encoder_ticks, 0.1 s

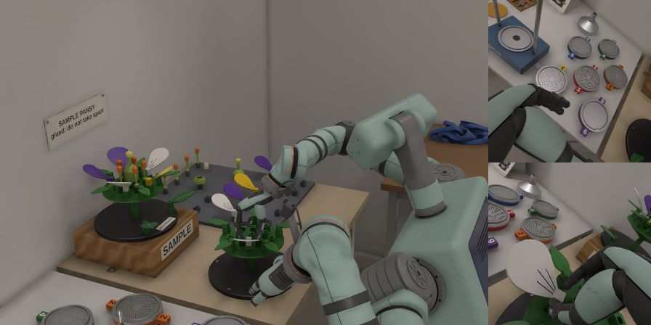R joints 114 50 -66 113 94 -83 104, 538 46 900, -9 29 -95, 95 32 1, 12, tips 13 22 104, 13 57 106, 6 36 62. L joints 159 147 -77 134 -99 123 -108, 329 353 1038, 36 -80 -48, -52 -60 62, 81, tips 13 10 103, 18 -89 104, 3 -89 105. Torso joints 75. Base. Camera -77 1222 1680, 43 -81 -41, -89 -46 -3
3344,2616,1293,3330,3121,1107,3235,12,13,22,104,13,57,106,6,36,62,3862,3719,1172,3570,921,3448,816,81,13,10,103,18,-89,104,3,-89,105,75,0,0,2048

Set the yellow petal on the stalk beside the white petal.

3383,2645,1292,3324,3163,1072,3272,12,13,22,104,13,57,106,6,36,62,3862,3718,1172,3571,921,3448,817,81,13,10,103,18,-89,104,3,-89,105,75,0,0,2048
